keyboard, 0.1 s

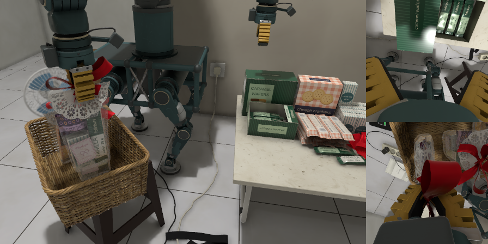R -209 245 529, 0 100 0, -55 0 84, 0. L 286 252 1001, 0 100 0, -19 0 -98, 87. Camera 555, 0 51 86, 100 -1 0

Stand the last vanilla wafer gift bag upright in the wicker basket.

R> f17
